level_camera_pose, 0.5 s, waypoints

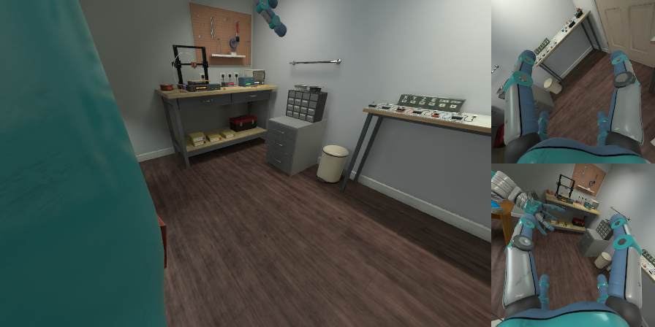R 224 -232 109, -24 17 96, 90 41 16, 126, tips 0 -73 123, 72 0 123, 0 72 123, -72 0 123. L 77 -122 363, 89 35 28, 35 -16 -92, 126, tips 0 73 123, 73 0 123, 0 -73 123, -73 0 123. Base. Head 55 30. Camera 1239, 0 50 86, 100 0 0
R556442277476517596590541516126t500500500i500500500m500500500r500500500 L519470341589535528535484408126t500500500i500500500m500500500r500500500 B500500500 E500500

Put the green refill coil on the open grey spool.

R555442277476517596590540515126 L519469340589535528535484408126 B531501490
